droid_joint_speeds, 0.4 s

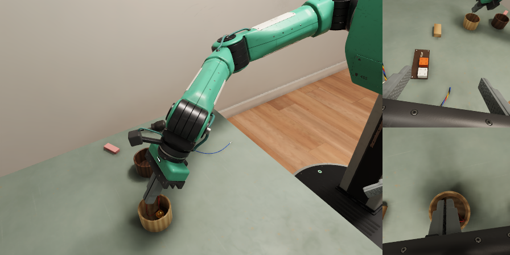R joints 78 15 -74 56 -130 71 48, 870 -124 93, 53 -5 -85, -11 -99 -1, 2. L joints 37 49 -21 122 -116 72 6, 607 231 202, 63 -51 -59, -63 -77 -1, 110. Torso joints 564. Camera 995 279 618, -41 -66 -63, -83 56 -5

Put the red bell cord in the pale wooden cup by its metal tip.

[-0.08, -0.04, -0.03, -0.09, -0.04, -0.12, 0.00, 1.00, 0.00, 0.00, 0.00, 0.00, 0.00, 0.00, 0.00, 0.00, 0.000]
